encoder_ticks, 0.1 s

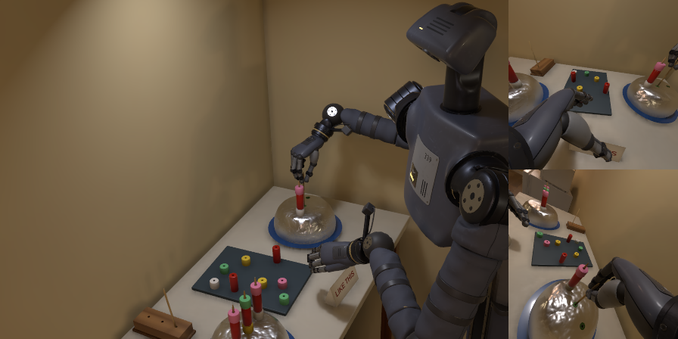R joints -38 36 56 102 93 -76 -53, 288 -526 990, 12 18 -98, 92 35 18, 0, tips 16 41 124, 16 57 126, 5 53 124, -10 40 66, -21 39 60. L joints 22 11 -87 111 -11 -58 100, 271 -198 926, -15 -65 -75, -98 22 0, 96, tips 15 12 123, 21 -106 124, 4 -106 125, -13 -107 122, -28 -104 102. Torso joints 827. Camera 559 1065 1907, -6 -88 -48, -99 11 -7
1621,2459,2681,3212,3103,1180,1450,0,16,41,124,16,57,126,5,53,124,-10,40,66,-21,39,60,2303,2179,1061,3312,1922,1386,3187,96,15,12,123,21,-106,124,4,-106,125,-13,-107,122,-28,-104,102,827

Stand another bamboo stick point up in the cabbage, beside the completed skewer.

1621,2459,2681,3211,3103,1180,1449,1,16,40,124,15,60,126,5,53,123,-10,41,66,-21,39,59,2303,2179,1061,3312,1922,1386,3187,96,15,12,123,21,-106,124,4,-106,125,-13,-107,122,-28,-104,102,827
